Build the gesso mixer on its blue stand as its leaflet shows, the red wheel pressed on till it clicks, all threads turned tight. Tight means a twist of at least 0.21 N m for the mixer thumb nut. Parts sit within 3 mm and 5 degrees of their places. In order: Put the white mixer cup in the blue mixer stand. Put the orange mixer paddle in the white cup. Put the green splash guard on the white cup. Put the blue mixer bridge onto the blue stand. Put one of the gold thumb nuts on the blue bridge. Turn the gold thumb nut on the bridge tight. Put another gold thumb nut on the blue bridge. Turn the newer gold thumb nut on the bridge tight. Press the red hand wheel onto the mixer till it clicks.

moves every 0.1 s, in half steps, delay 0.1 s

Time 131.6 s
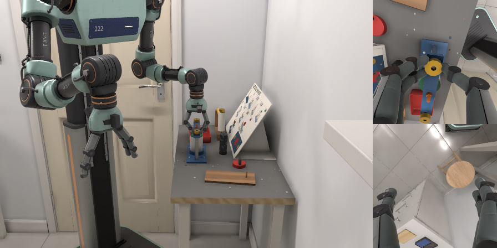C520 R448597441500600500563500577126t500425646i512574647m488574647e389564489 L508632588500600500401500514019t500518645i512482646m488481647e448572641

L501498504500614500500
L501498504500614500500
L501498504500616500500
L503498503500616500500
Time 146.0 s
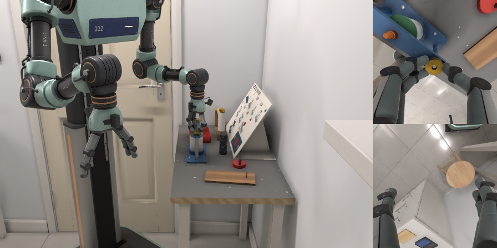C520 R448597442500600500563500577126t500425646i512574647m488574647e389564489 L508632588499600500553501415019t500519645i512482646m488484646e449572641

L499498501499594499500t500474488i500522491m500520492
L499498501499610499500t500473487i500523490m500521491
L499498501500614500500t500473486i500524490m500522490
L499498501500614500500t500472486
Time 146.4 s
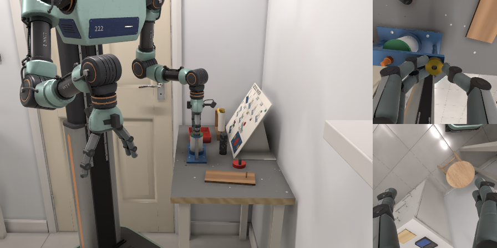C520 R448597442500600500563500577126t500425646i512574647m488574647e389564489 L508632588500600501482501402018t500519644i512482646m488484646e448572640

L499498501500614500500i500524489
L499498501500612500500
L499498501500612500500
L497498503499612501500
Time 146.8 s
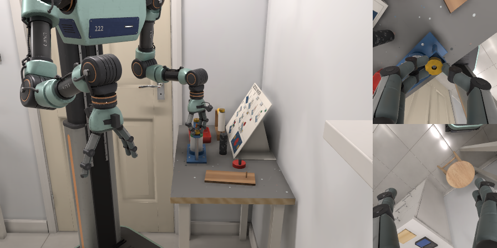C520 R448597442500600500563500577126t500425646i512574647m488574647e389564489 L508632589500600501410501456018t500519644i512482646m488484646e448572640

L497498503499612501500
L497498503500612500500
L496498501500612500500
L496498501500612500500
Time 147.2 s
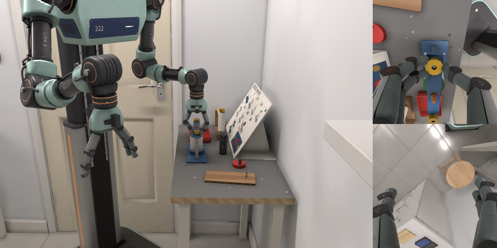C520 R448597442500600500563500577126t500425646i512574647m488574647e389564489 L508632589501600500407501535018t500519644i512482646m488484646e448572641

L497498503500614500500
L497498503501612501500
L497498503501614501500
L497498503501612501500
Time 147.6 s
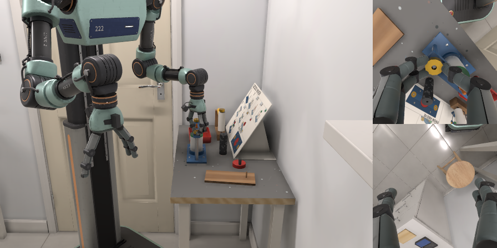C520 R448597442500600500563500577126t500425646i512574647m488574647e389564489 L508632589501600500452500588018t500519644i512482646m488484646e448572642

L497498503500614500500
L497498503500612500500
L497498503501612501500
L497498503501612501500
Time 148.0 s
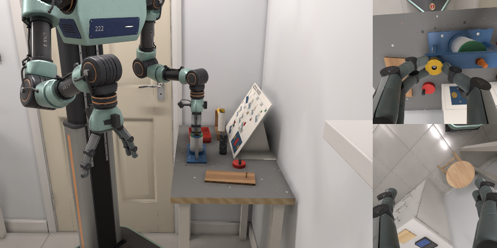C520 R448597442500600500563500577126t500425646i512574647m488574647e389564489 L509632589500600500532500595018t500519644i512482646m488484646e449572642

L497498503500612500500
L498498504500614500500
L498498504501612499500
L498498504501614499500
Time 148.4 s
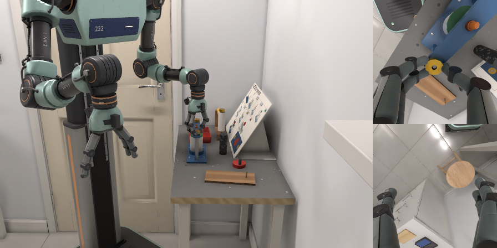C520 R448597441500600500564500577126t500425646i512574647m488574647e389564489 L509632588500600499595500531018t500519644i512482646m488486646e449572642

L498498504501594499500i500526488
L500498506500552500500m500519491
L498498507500520500500
hold
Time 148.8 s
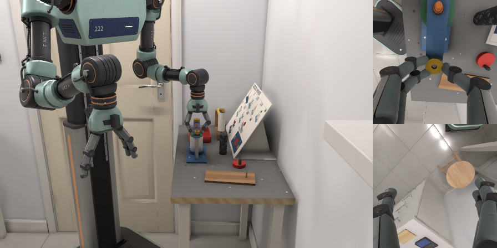C520 R448597441500600500563500577126t500425646i512574647m488574647e389564489 L509632588500600499600500498017t500519644i512482646m488487645e449572641

hold
L498498507503514500500
L498498507503528500500
L498498507500522500500
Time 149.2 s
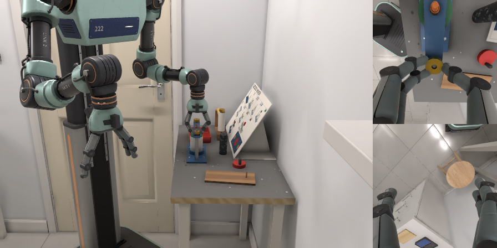C520 R448597441500600500563500577126t500425646i512574647m488574647e389564489 L508632588500600500599500489017t500519644i512482646m488487645e449572641

L500498508
hold
Li500527488m500517492
L500498508501504499500
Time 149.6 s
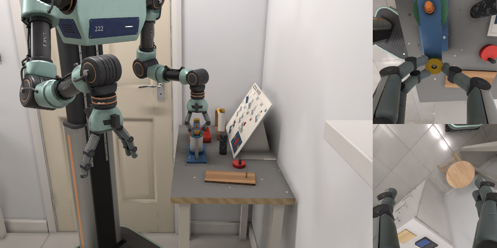C520 R448597441500600500563500577126t500425646i512574647m488574647e389564489 L508632588500600499599500486017t500519644i512482646m488487645e449572641

L500498508501516499500
L501498507501526501500
L501498507501522501500
hold
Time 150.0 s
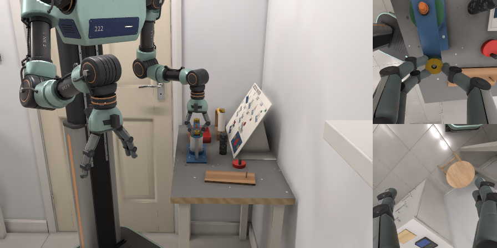C520 R448597441500600500563500577126t500425646i512574647m488574647e389564489 L508632588499600500597501474017t500519644i512481646m488487645e449572641

hold
L500498508t500479490i500521491m500513494
Lt500493498i500508498m500504499
Lt500501500i500499500m500499500
Lt500502500i500498500m500498500
